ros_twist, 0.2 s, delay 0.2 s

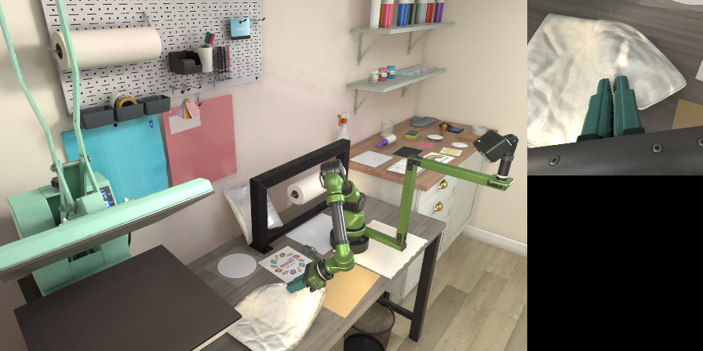R 468 77 852, 41 -65 -64, -85 -53 0, 7. Camera 1216 735 1721, -63 -66 -41, -71 70 -2

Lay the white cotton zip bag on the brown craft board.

twist: {linear: {x: -0.032, y: 0.020, z: 0.055}, angular: {x: 0.00, y: 0.00, z: 0.00}}
gripper: {position: 0.006}
